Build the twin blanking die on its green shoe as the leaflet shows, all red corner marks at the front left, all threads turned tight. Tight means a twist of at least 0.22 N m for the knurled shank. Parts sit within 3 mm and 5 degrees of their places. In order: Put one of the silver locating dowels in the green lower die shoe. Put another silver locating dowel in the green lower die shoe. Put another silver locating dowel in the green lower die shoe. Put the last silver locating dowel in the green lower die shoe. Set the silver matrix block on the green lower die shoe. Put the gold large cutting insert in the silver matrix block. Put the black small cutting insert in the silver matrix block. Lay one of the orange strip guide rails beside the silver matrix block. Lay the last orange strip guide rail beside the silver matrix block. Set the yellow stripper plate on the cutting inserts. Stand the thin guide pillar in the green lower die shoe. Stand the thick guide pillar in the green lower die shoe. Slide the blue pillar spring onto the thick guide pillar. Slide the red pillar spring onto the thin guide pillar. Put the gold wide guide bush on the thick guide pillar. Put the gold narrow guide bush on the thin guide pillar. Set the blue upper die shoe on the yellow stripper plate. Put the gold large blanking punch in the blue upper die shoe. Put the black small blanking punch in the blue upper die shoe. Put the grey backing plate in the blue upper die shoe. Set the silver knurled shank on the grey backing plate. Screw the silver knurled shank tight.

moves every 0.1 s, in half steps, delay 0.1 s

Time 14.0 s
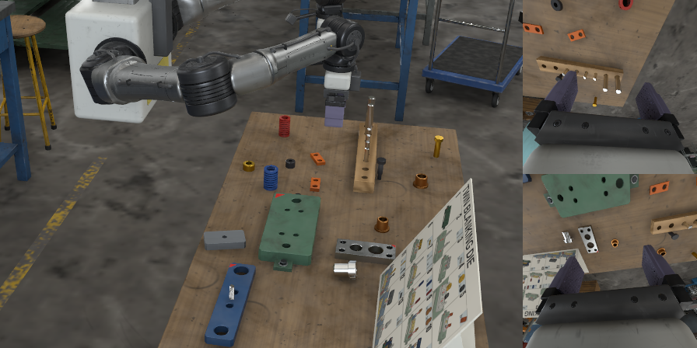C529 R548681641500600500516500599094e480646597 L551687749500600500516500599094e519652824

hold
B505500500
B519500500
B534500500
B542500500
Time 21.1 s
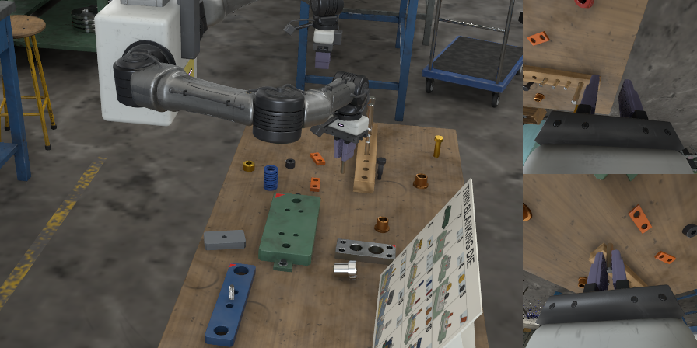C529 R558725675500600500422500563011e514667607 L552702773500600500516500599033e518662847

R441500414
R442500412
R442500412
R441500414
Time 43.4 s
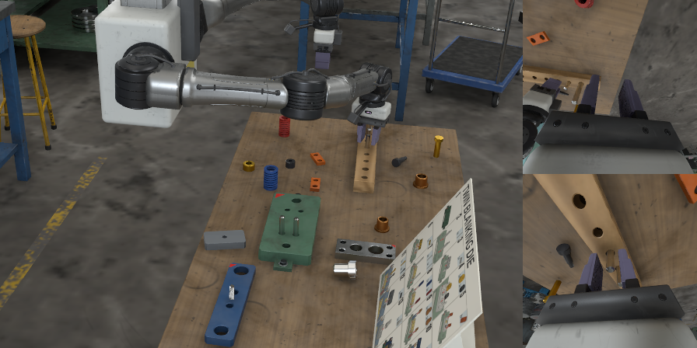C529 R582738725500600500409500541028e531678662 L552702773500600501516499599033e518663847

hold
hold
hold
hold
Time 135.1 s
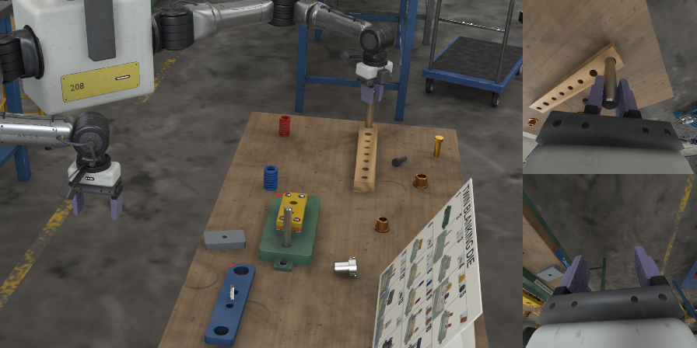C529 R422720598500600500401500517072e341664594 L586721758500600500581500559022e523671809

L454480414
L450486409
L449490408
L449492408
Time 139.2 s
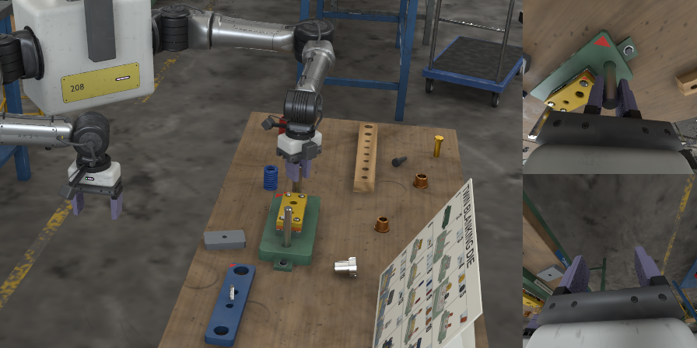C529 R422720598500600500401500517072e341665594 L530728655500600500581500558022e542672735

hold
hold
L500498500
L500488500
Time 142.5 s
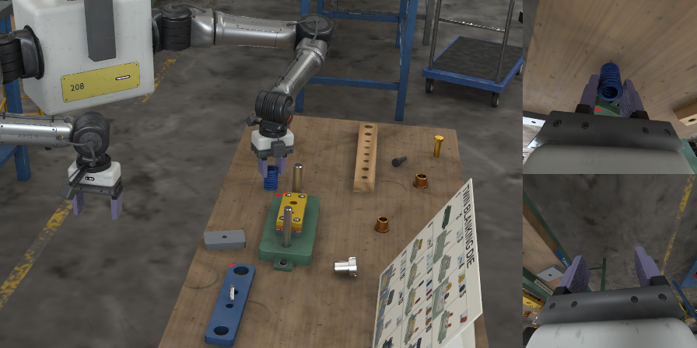C529 R422720598500600500401500517072e341664594 L515740682500600500594500535035e543676757

L500498500
L500488500
L501474498
L505450494
L508430486
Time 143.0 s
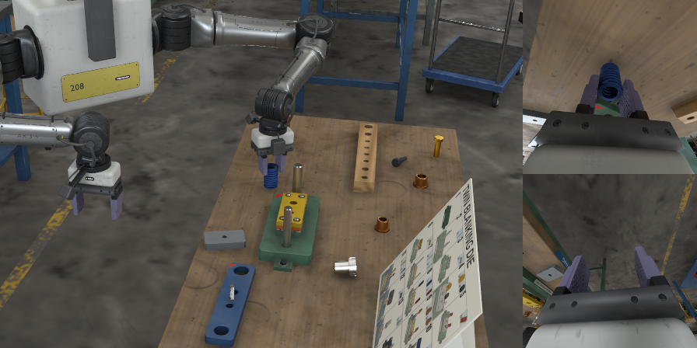C529 R422720598500600500401500517072e341664594 L515738682500600500594500535035e543675757

L514416473e503464484
L520412459e501462473
L527414450e500464462
L531420443
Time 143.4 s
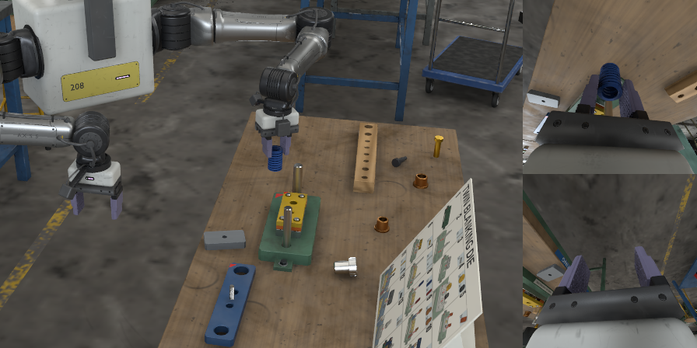C529 R422720598500600500401500517072e341664594 L518722677500600500594500535035e543669754

L534426438
L537434432
L537452432
L533472437
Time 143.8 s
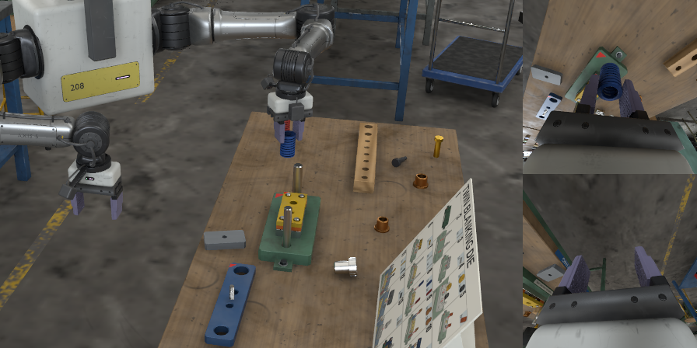C529 R422720598500600500401500517072e341664594 L525706664500600500594500535035e542663744

L523496459
L512514479
L504516495
hold
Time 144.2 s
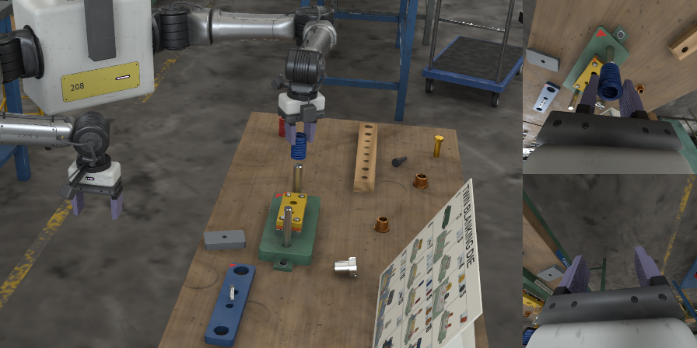C529 R422720598500600500401500517072e341664594 L530704655500600500594500535035e541662736

hold
hold
L500512500
L500524500500498500500
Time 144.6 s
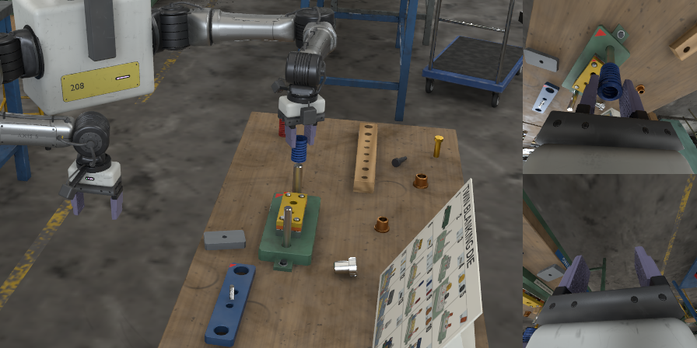C529 R422720598500600500401500517072e341664594 L530705655500600500594500535035e541663736

L500524500e500502500
L500518500
L500524500
L500538500
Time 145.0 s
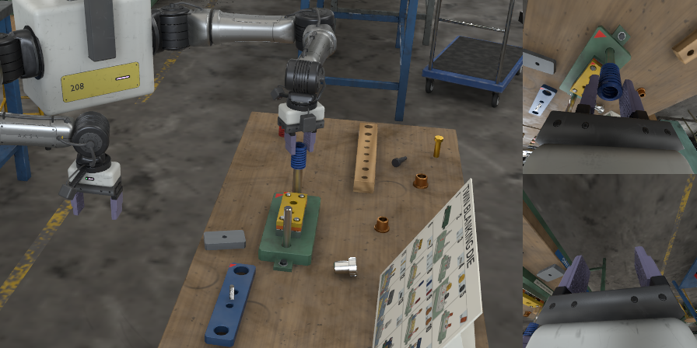C529 R422720598500600500401500517072e341664594 L530710655500600500593500536035e541664736

L500548500
L500552500
L500552500
L502552501
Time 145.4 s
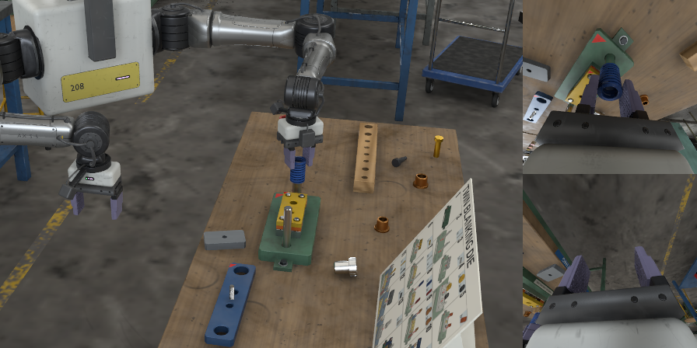C529 R422720598500600500401500517072e341664594 L530721655500600500593500536035e542668736

L502552501
L500550500
L500536500
L500524500
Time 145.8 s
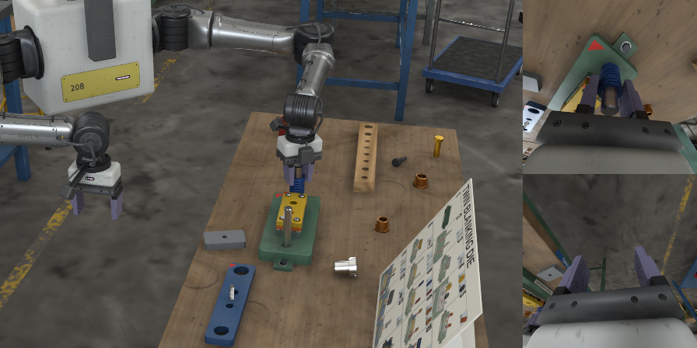C529 R422720598500600500401500517072e341664594 L530731655500600500593500536035e541673735

hold
L500504500e500496497
Le500494497
hold
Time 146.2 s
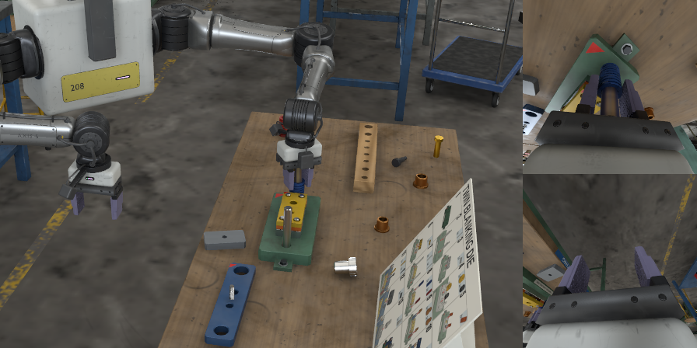C529 R422720598500600500401500517072e341664594 L530733655500600500593500536035e541674735

L500502500500500500510
L500502500500500500509
hold
hold
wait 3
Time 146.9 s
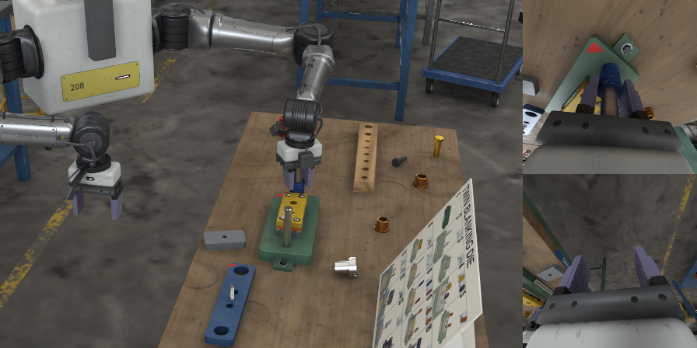C529 R422720598500600500401500517072e341664594 L530733655500600500593500536035e541674735

hold
L500496500
L500478500
L500456500
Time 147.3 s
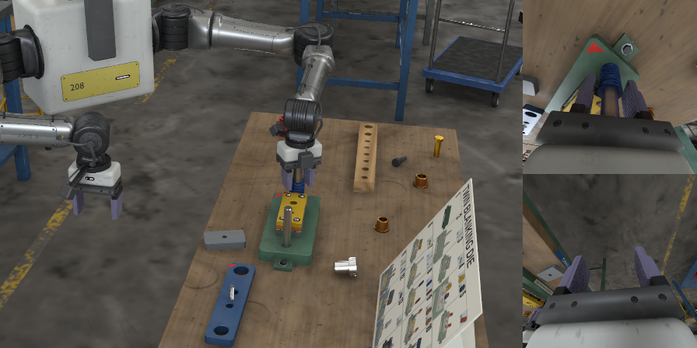C529 R422720598500600500401500517072e341664594 L530733655500600500593500536044e541674735

L500434500
L501422506500500500504
L500434536
L498456570
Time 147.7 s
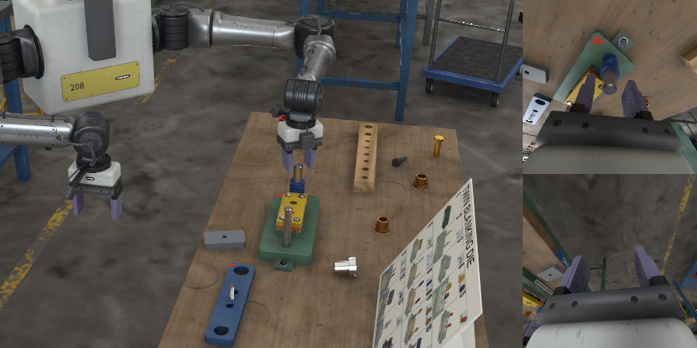C529 R422720598500600500401500517072e341664594 L530719656500600500593500536044e542669736

Re500502500 L496480597e507488590
L495496606e502496599
L496504604e496500602
Re497498500 L496508604
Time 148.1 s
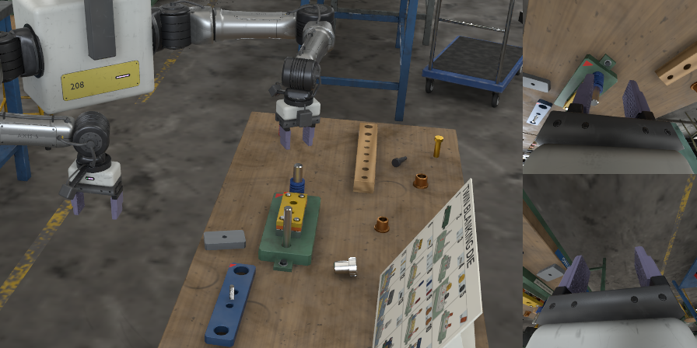C529 R422720598500600501401500517072e341664594 L529715673500600500593500536048e543667754

L495510606
L496510604
L497514603
L496514604
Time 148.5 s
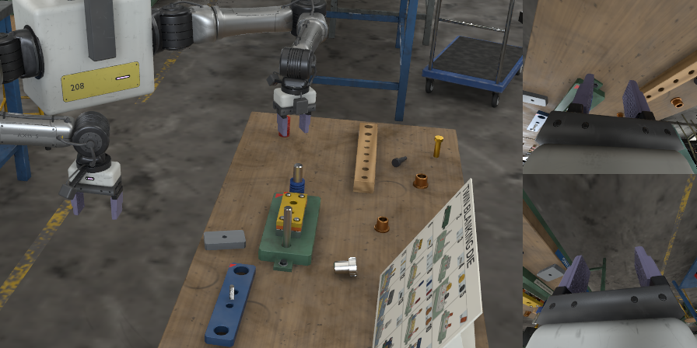C529 R422720598500600500401500517072e341664594 L528717698500600500593500536048e540668776

L496516604
L496516604
L496516602
L496518602
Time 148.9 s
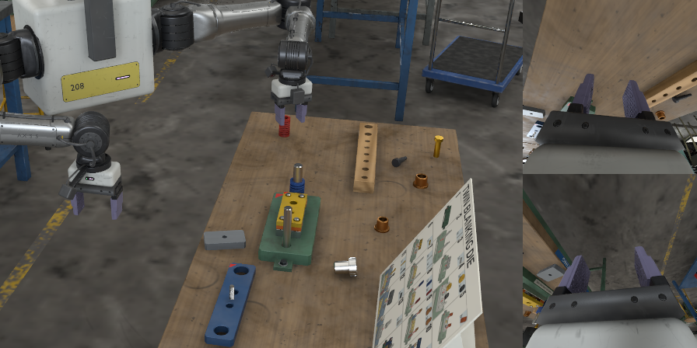C529 R422720598500600500401500517072e341664594 L527721719500600500593500536048e530670799

L494520603e422506594
L494520603e415506593
L496522602e410508584
L496524597
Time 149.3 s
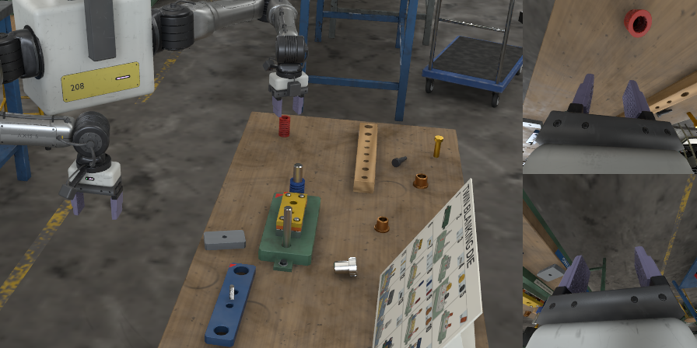C529 R422720598500600501401500517072e341664594 L526725741500600500593500536048e514671819

L498524583
L499520566
L499516543
L500512523
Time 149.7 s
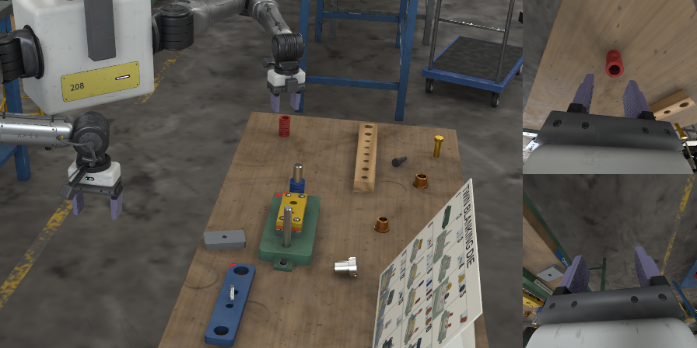C529 R422720598500600500401500517072e341664594 L525729757500600500593500536048e497671832

L501508508
hold
L500500500
hold
L500502500
L501514498e505508494
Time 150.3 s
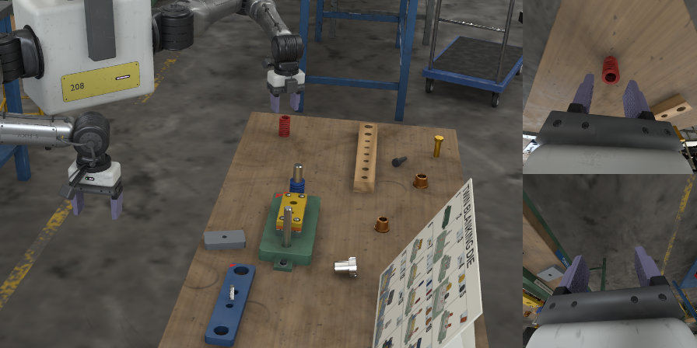C529 R422720598500600500401500517072e341664594 L525731759500600500593500536048e495670833

L504528498e508506496
Re500502500 L503538500e511504493
Re500498500 L500538500e511504493
L500530500501500498500e508500496
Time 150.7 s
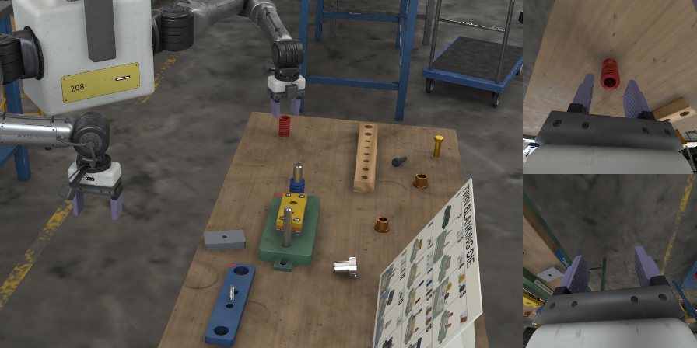C529 R422720598500600500401500517072e341664594 L526736759500600500593500536048e496671833

L500520500e507502495
hold
L500502500
hold
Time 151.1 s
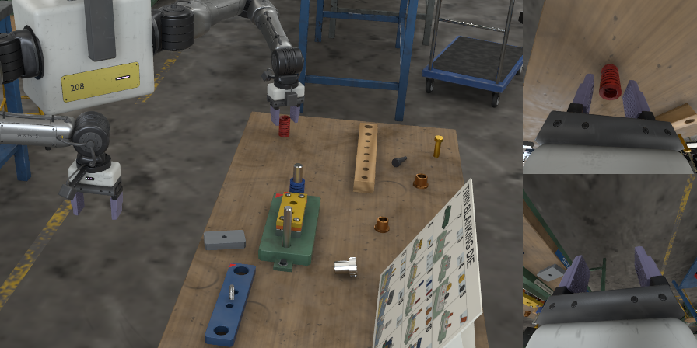C529 R422720598500600500401500517072e341664594 L526740759501600501593499536048e497671832

L500500500500500500460
L500500500500500500460
L500500500500500500460
hold
L500500500500500500460
L500500500500500500464
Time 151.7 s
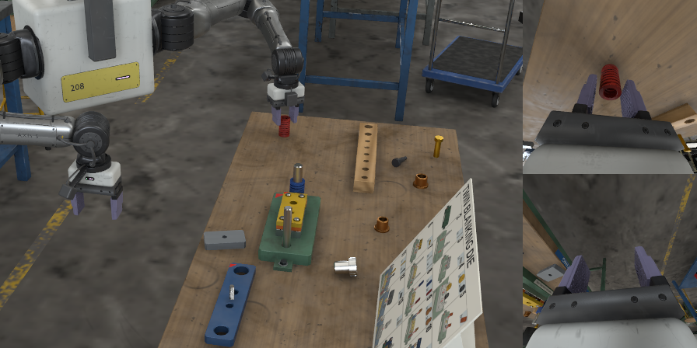C529 R422720598500600500401500517072e341664594 L526740759501600501593499536036e497671832

hold
hold
L500494500
L500482500
L500462490
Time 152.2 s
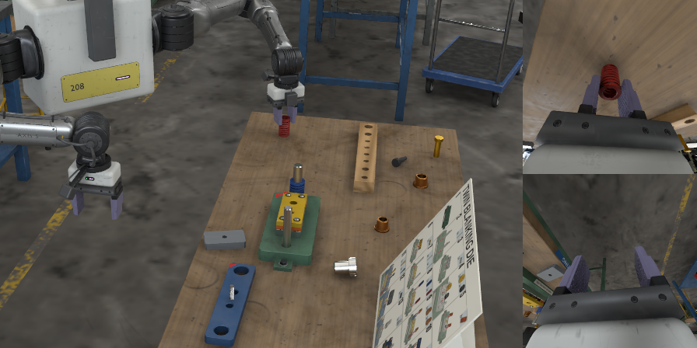C529 R422720598500600500401500517072e341664594 L526740759501600501593499536031e497671832

L501440473
L500430449e536506478
L499434425e563506456
L499444409e582504440
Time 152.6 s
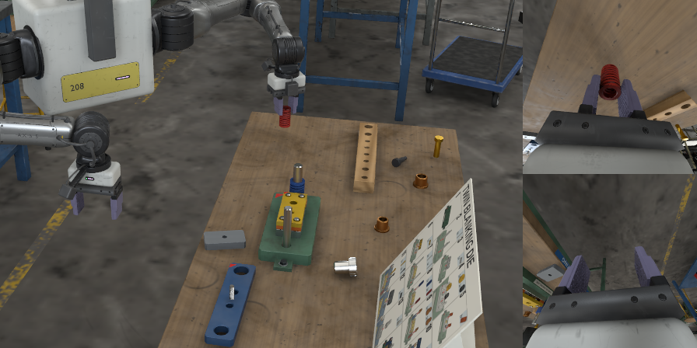C529 R422720598500600500401500517072e341664594 L526729754501600501593499536031e500671830

L498452401e590500423
L497460398e590496413
L497464398e585492404
L497468398
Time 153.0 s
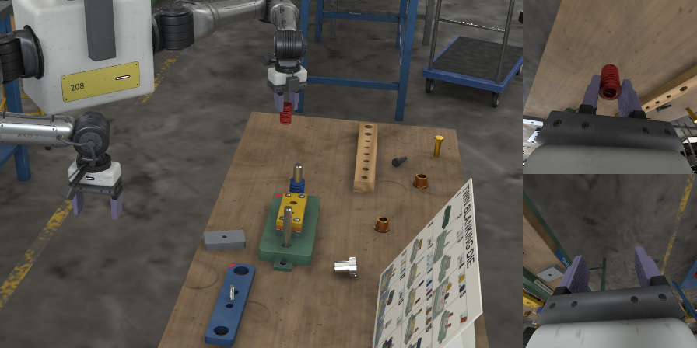C529 R422720598500600500401500517072e341664594 L525719734501600501593499536031e518671815

L497470395
L497474395
L498476393
L497478395
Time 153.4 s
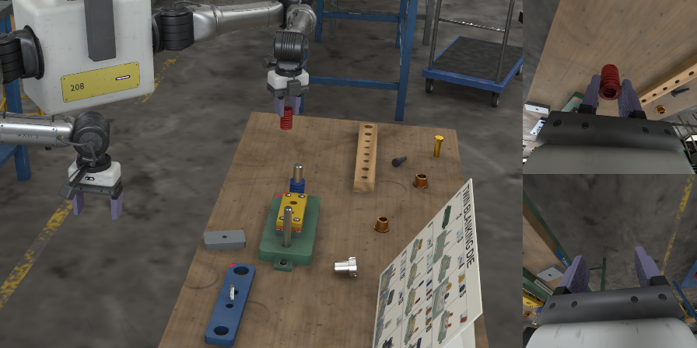C529 R422720598500600500401499517072e341664594 L525713712501600501593499536031e533669793

L497480395e533482388
L498480393
L498480393
L495484394
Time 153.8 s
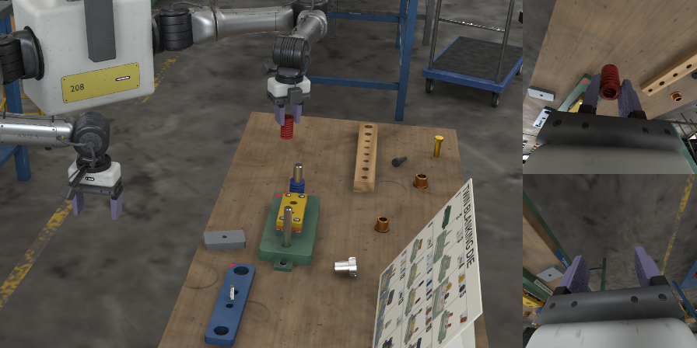C529 R422720598499600500401499517072e341664594 L524708690501600501593499536031e541666769

L495486394
L498486393
L498486393
L498488393e486486396
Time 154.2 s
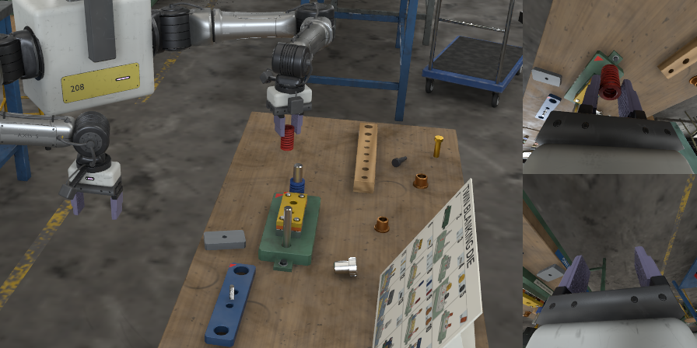C529 R422720598500600500401499517072e341664594 L524705667500600501593499536031e543664746

L497490392e480488400
L499490392e473490396
L499494392e468494400
L498494393e462494403
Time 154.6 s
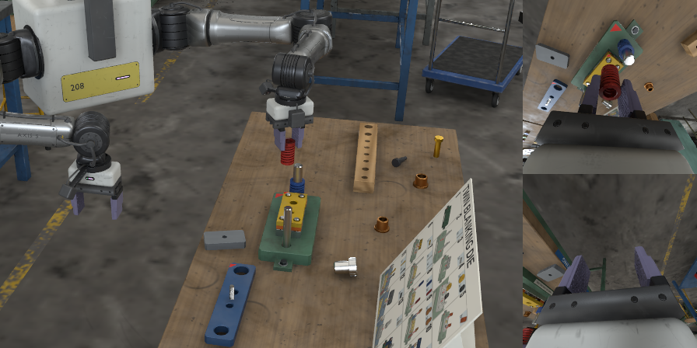C529 R422720598500600500401499517072e341664594 L523703645500600501593499536031e539662724

L497496392
L498500393
L500506398
L500510413
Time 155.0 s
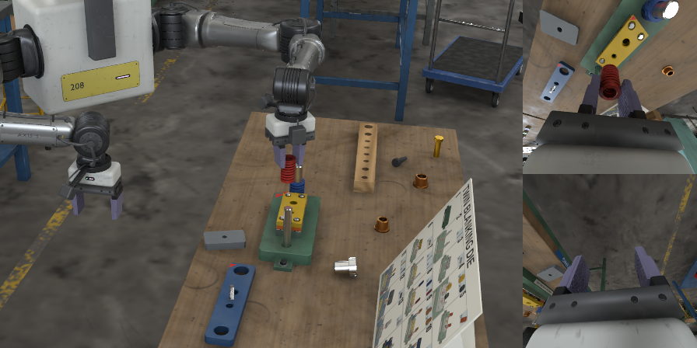C529 R422720598500600500401499517072e341664594 L522702622500600501593499536031e529661703

L500512436
L501512460
L505512478
L503510490
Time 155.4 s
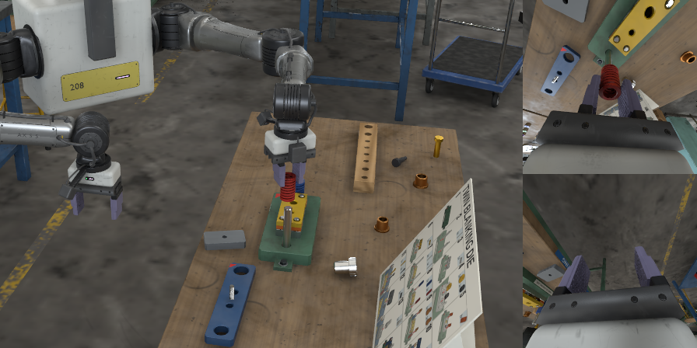C529 R422720598500600500401499517072e341664594 L522705608500600501593499536031e519663689

hold
hold
hold
hold
L502508501
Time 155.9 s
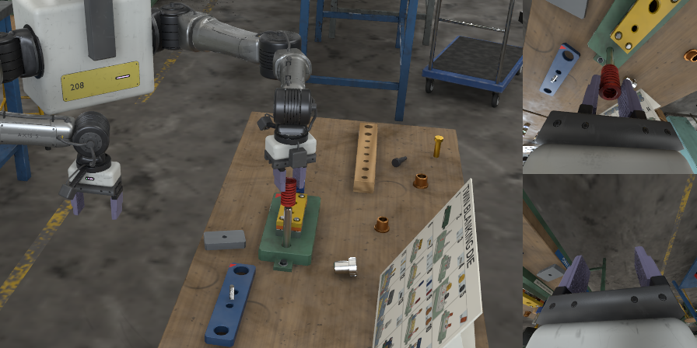C529 R422720598500600500401500517072e341664594 L522706606501600501593499536031e518664688

L503518503500500503500
L503522503
L502520501
L500528500
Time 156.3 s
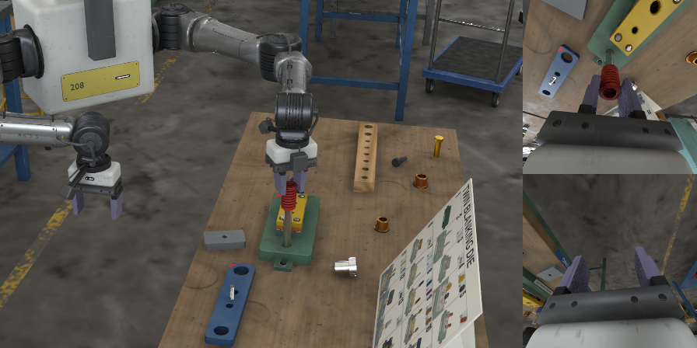C529 R422720598500600500401500517072e341664594 L522709607499600501593500536031e518665688

Re500502500 L500540500e502514501
L500548500
L500550500
L500552500
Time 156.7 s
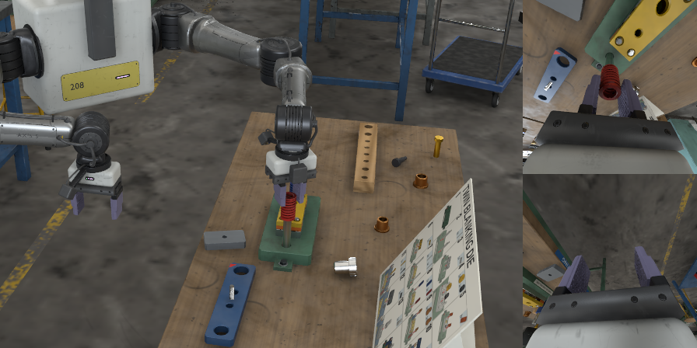C529 R422720598500600500401499517072e341664594 L522717607499600501593500536031e519668688

L500550500
L500550500
L500548500
L500536500
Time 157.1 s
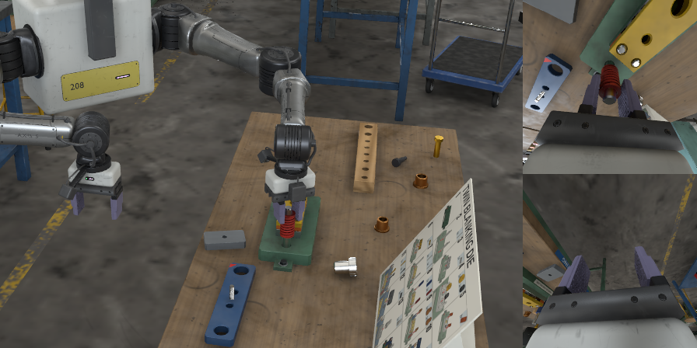C529 R422720598500600500401500517072e341664594 L522728607499600501593500536031e518675688

L500522500
L500510500
L500504500
hold
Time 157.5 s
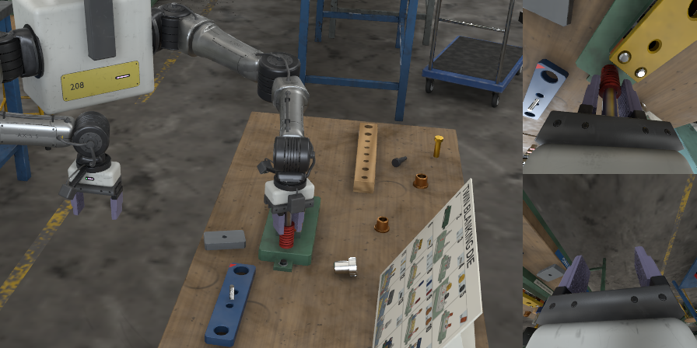C529 R422720598500600500401500517072e341664594 L522733607499600501593500536031e518678688

hold
L500502500500500500510
L500502500500500500509
hold
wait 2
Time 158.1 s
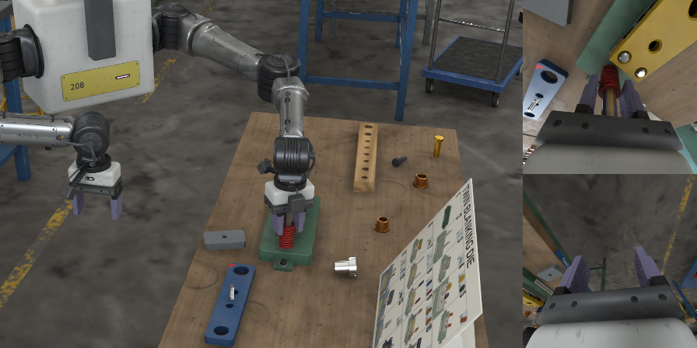C529 R422720598500600500401500517072e341664594 L522734607499600501593500536040e517678688

hold
L500488500
L500466500
L501442498e504466501
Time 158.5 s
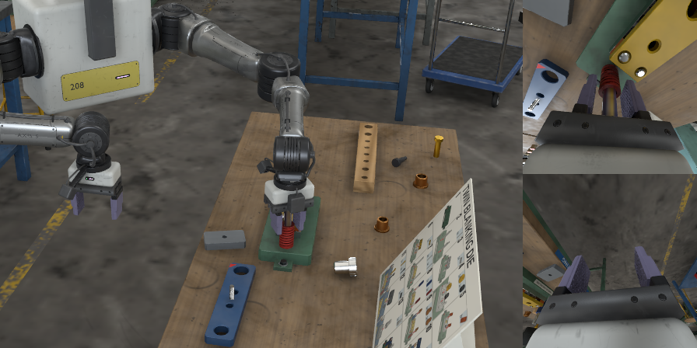C529 R422720598500600500401500517072e341664594 L522732607499600501593500536040e518678688

L501426498e505456504
L512426517500500500507e521458519
L529444547e541468548
L548468574e556480573
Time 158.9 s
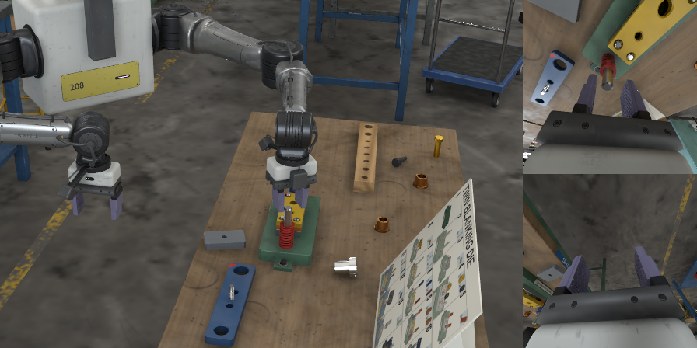C529 R422720597500600500401500517072e341664594 L524718609499600500593500536040e520670689

L556486586
L557496589
L555504588
L557508589
